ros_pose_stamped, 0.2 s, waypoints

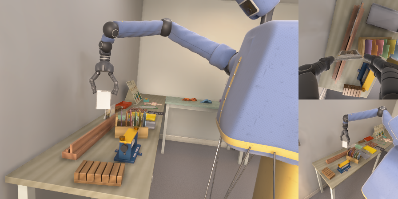R 835 -72 280, 0 0 -100, -92 -38 0, 94, tips 0 -52 177, 15 54 178, -15 75 178. Camera 299 844 428, 25 -95 -17, -96 -27 9
pose: {position: {x: 0.8355, y: -0.0721, z: 0.2797}, orientation: {x: -0.832, y: 0.555, z: 0.001, w: 0.000}}
gripper: {position: 0.0939}
thumb: {thumb_x: 0.0000, thumb_y: -0.0518, thumb_z: 0.1769}
index: {index_x: 0.0152, index_y: 0.0544, index_z: 0.1781}
middle: {middle_x: -0.0152, middle_y: 0.0747, middle_z: 0.1781}

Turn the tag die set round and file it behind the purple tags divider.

pose: {position: {x: 0.8278, y: -0.0756, z: 0.2925}, orientation: {x: -0.733, y: 0.680, z: 0.002, w: 0.001}}
gripper: {position: 0.0905}
thumb: {thumb_x: 0.0000, thumb_y: -0.0496, thumb_z: 0.1764}
index: {index_x: 0.0152, index_y: 0.0518, index_z: 0.1781}
middle: {middle_x: -0.0152, middle_y: 0.0742, middle_z: 0.1780}
